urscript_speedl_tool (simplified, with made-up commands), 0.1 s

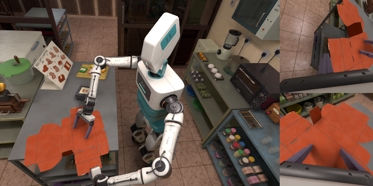R -339 1054 592, -31 85 -42, -81 0 59, 120. L -210 1086 316, -44 80 41, -30 -56 77, 0. Base. Camera 1073, 7 71 70, 100 -9 0

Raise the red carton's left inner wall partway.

right: speedl(in_tool([0.000, 0.000, 0.000, 0.00, 0.00, 0.00]), a=5)
right: rq_move(15)
left: speedl(in_tool([0.000, 0.000, 0.000, 0.00, 0.00, 0.00]), a=5)
left: rq_move(255)
set_base([0.000, 0.000, 0.00])
